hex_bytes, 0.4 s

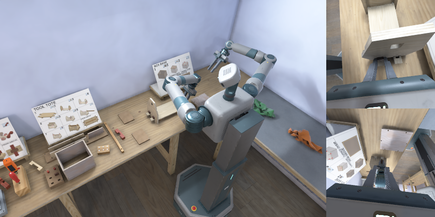R 448 1160 1631, -55 77 -33, 53 1 -85, 30. L 217 1406 1465, -36 91 -22, -53 0 85, 25. Base. Camera 2342, 2 71 70, 100 -3 0

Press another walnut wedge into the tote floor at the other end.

800800800800800800C3F7D5807854800800800FFF800800800
